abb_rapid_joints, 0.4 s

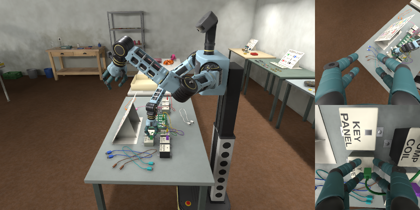R joints 54 7 -97 64 -118 59 64, 433 24 67, 3 12 -99, -100 -2 -3, 24, tips 19 -21 131, 19 19 132, -19 15 130, -19 -15 130. L joints 87 57 -46 71 -88 99 -119, 574 363 593, 39 -40 -83, -71 -70 0, 40, tips 19 28 131, 19 -28 131, -19 -28 131, -19 28 131. Torso joints 899. Base. Camera 315 1235 888, 5 -90 -43, -100 -4 -2
T_ROB_R: MoveAbsJ [54.1,7.1,-97.2,64.4,-118.2,58.9,64.2], vmax, fine, tool0;
T_ROB_R: g_MoveTo 23.9;
T_ROB_R: Set_thumb [18.6,-20.8,131.2];
T_ROB_R: Set_index [18.6,19.4,131.6];
T_ROB_R: Set_middle [-18.6,14.8,130.4];
T_ROB_R: Set_ring [-18.6,-15.1,130.4];
T_ROB_L: MoveAbsJ [86.8,56.6,-46.0,71.3,-87.7,99.4,-119.1], vmax, fine, tool0;
T_ROB_L: g_MoveTo 40.2;
T_ROB_L: Set_thumb [18.6,28.3,131.3];
T_ROB_L: Set_index [18.6,-28.1,131.4];
T_ROB_L: Set_middle [-18.6,-27.9,131.0];
T_ROB_L: Set_ring [-18.6,27.9,130.8];
Set_torso [899.1];
Set_base [0.0,0.0,0.0];

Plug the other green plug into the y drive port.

T_ROB_R: MoveAbsJ [54.0,7.1,-97.4,64.2,-118.4,59.0,64.4], vmax, fine, tool0;
T_ROB_R: g_MoveTo 40.1;
T_ROB_R: Set_thumb [18.6,-28.5,131.0];
T_ROB_R: Set_index [18.6,27.9,131.3];
T_ROB_R: Set_middle [-18.6,3.2,121.1];
T_ROB_R: Set_ring [-18.6,-3.8,121.0];
T_ROB_L: MoveAbsJ [86.8,56.7,-45.9,71.5,-87.7,99.4,-118.9], vmax, fine, tool0;
T_ROB_L: Set_middle [-18.6,-27.8,131.4];
T_ROB_L: Set_ring [-18.6,27.6,131.0];
Set_base [0.0,-0.1,0.0];
